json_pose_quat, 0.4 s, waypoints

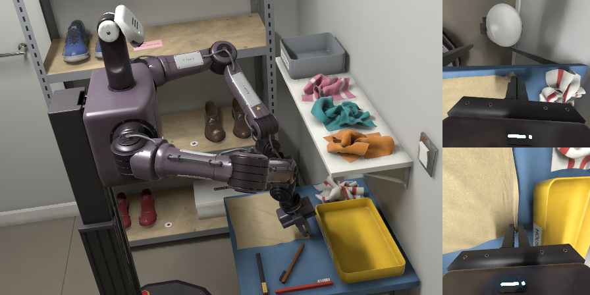R 547 -136 17, 35 0 -94, 94 1 35, 7. L 546 87 16, 36 0 -93, 93 0 36, 1. Base. Camera 240 -1318 1207, 4 82 -57, 99 -12 -9
{"right": {"position": [0.547, -0.136, 0.017], "rotation": [0.126, 0.694, 0.698, 0.128], "gripper": 0.007}, "left": {"position": [0.546, 0.087, 0.016], "rotation": [0.129, 0.696, 0.695, 0.127], "gripper": 0.001}, "base": [0.000, 0.000, 0.000]}

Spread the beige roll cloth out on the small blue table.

{"right": {"position": [0.556, -0.138, 0.018], "rotation": [0.135, 0.692, 0.696, 0.134], "gripper": 0.008}, "left": {"position": [0.554, 0.089, 0.015], "rotation": [0.135, 0.692, 0.696, 0.134], "gripper": 0.000}}
